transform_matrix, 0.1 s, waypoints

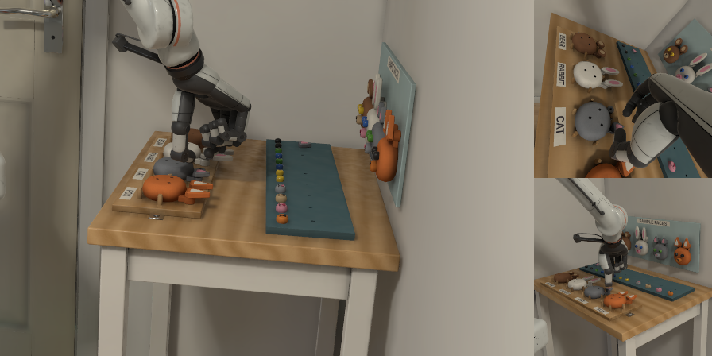R 515 -127 38, -1 0 -100, 87 48 -1, 15, tips 25 41 155, 24 92 156, 9 62 106, -14 57 94, -30 55 85. Base. Camera 6 -1567 460, 39 88 -28, 92 -38 8
matrix: -0.484 0.875 -0.009 0.515 0.875 0.484 -0.001 -0.127 0.003 -0.009 -1.000 0.038; gripper: 0.015; thumb: 0.025 0.041 0.155; index: 0.024 0.092 0.156; middle: 0.009 0.062 0.106; ring: -0.014 0.057 0.094; little: -0.030 0.055 0.085
base: 0.000 0.000 0.000

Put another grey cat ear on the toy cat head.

matrix: -0.485 0.874 -0.001 0.507 0.874 0.485 -0.005 -0.138 -0.004 -0.004 -1.000 0.038; gripper: 0.014; index: 0.024 0.093 0.157; ring: -0.014 0.057 0.093; little: -0.030 0.056 0.084
base: 0.005 0.006 0.002
